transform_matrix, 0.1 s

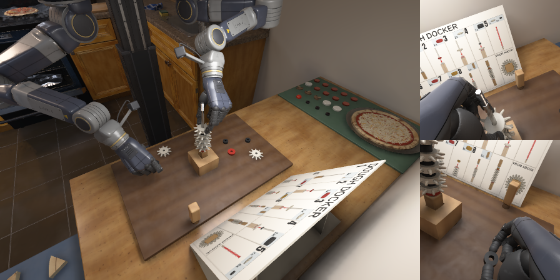R 473 -161 68, -5 40 -91, 99 13 0, 8, tips 17 29 106, 18 62 108, 7 44 67, -10 41 60, -21 41 54. L 522 -7 208, 0 -37 -93, -100 0 0, 17, tips 14 -22 125, 15 -65 126, 6 -44 67, -10 -41 59, -22 -40 54. Base. Camera 878 -225 584, -57 39 -72, 55 84 2
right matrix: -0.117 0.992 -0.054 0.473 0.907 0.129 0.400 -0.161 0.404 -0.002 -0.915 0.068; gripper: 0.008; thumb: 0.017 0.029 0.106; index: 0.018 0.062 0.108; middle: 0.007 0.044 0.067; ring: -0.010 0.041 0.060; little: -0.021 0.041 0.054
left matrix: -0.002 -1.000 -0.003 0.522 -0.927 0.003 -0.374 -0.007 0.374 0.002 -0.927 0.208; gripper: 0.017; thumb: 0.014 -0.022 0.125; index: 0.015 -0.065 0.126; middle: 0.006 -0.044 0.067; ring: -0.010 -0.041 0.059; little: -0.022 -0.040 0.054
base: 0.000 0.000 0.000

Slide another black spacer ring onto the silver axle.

right matrix: -0.118 0.992 -0.054 0.474 0.907 0.129 0.400 -0.161 0.404 -0.002 -0.915 0.069; gripper: 0.006; thumb: 0.017 0.030 0.105; index: 0.018 0.059 0.107
left matrix: -0.002 -1.000 -0.002 0.522 -0.927 0.003 -0.374 -0.007 0.374 0.002 -0.927 0.207; gripper: 0.002; thumb: 0.015 -0.029 0.124; index: 0.016 -0.059 0.125; little: -0.021 -0.040 0.054
